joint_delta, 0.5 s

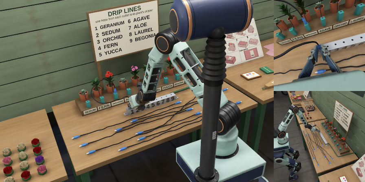R joints -24 39 -1 121 26 -30 -8, 616 172 64, 76 6 -65, 5 -100 -3, 12. Torso joints 330. Base. Camera -688 583 984, 81 -28 -52, -37 -93 -8

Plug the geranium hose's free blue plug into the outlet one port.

R500500500501499498501515 B500500500
